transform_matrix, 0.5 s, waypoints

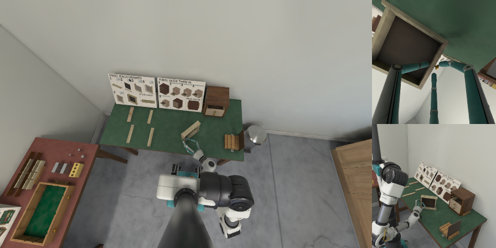R 357 53 84, 67 72 -17, -73 68 0, 31, tips 0 -22 200, 19 11 200, -19 11 199. Base. Camera 30 1 1180, 40 5 -92, 12 -99 0
matrix: -0.114 -0.734 0.670 0.357 -0.130 0.679 0.722 0.053 -0.985 -0.004 -0.173 0.084; gripper: 0.031; thumb: 0.000 -0.022 0.200; index: 0.019 0.011 0.200; middle: -0.019 0.011 0.199
base: 0.000 0.000 0.000

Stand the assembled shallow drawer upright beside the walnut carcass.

matrix: -0.115 -0.734 0.669 0.371 -0.131 0.679 0.723 0.067 -0.985 -0.005 -0.175 0.080; gripper: 0.032; middle: -0.020 0.012 0.200
